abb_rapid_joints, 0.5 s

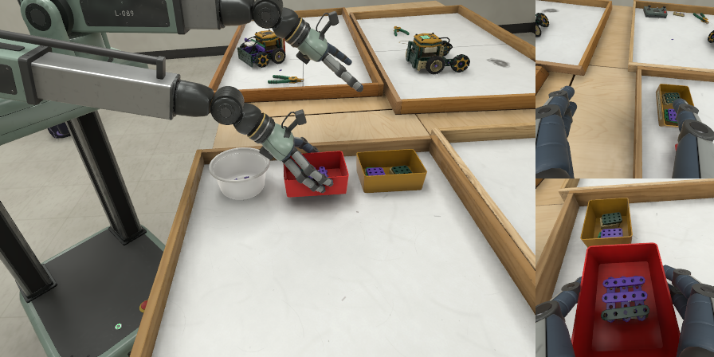R joints -45 76 228 -1 -28 91, 624 402 61, 53 52 -67, 70 -71 0, 94, tips 0 -57 145, 12 54 147, -12 53 146. L joints 38 87 58 -11 -38 105, 550 604 197, 51 56 -65, 74 -67 0, 126, tips 0 75 145, 12 -74 146, -12 -74 147. Torso joints 602. Camera 1048 -123 524, -61 53 -58, 70 71 -8
T_ROB_R: MoveAbsJ [-45.0,75.8,227.6,-0.9,-27.6,91.0], vmax, fine, tool0;
T_ROB_R: g_MoveTo 93.8;
T_ROB_R: Set_thumb [0.0,-57.3,145.2];
T_ROB_R: Set_index [11.5,54.1,146.7];
T_ROB_R: Set_middle [-11.5,53.1,146.4];
T_ROB_L: MoveAbsJ [38.3,86.8,58.3,-11.2,-38.4,105.1], vmax, fine, tool0;
T_ROB_L: g_MoveTo 126.1;
T_ROB_L: Set_thumb [0.0,75.1,145.4];
T_ROB_L: Set_index [11.5,-74.3,146.5];
T_ROB_L: Set_middle [-11.5,-74.2,146.6];
Set_torso [601.7];

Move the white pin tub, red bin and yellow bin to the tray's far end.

T_ROB_R: MoveAbsJ [-47.9,73.9,237.7,-6.7,-26.0,98.6], vmax, fine, tool0;
T_ROB_R: g_MoveTo 78.9;
T_ROB_R: Set_thumb [0.0,-49.1,146.2];
T_ROB_R: Set_index [11.5,47.0,146.9];
T_ROB_R: Set_middle [-11.5,46.0,146.5];
T_ROB_L: Set_thumb [0.0,75.0,145.4];
T_ROB_L: Set_index [11.5,-74.2,146.5];
T_ROB_L: Set_middle [-11.5,-74.1,146.7];
